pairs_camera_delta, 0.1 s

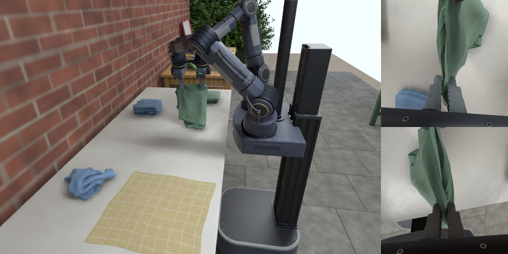R 66 -222 1343, 7 78 63, 16 -63 76, 8. L -49 -225 1362, 7 74 67, -16 67 -72, 8. Base. Camera 1457, -3 -89 -46

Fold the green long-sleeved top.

R: position x=+1 y=-10 z=-3 rotation rx=+0.1 ry=+0.0 rz=+0.0 grip=-8 | L: position x=+0 y=-11 z=-2 rotation rx=+0.1 ry=+0.0 rz=+0.0 grip=-7 | base forward=+0 left=+0 turn_left=+0.0
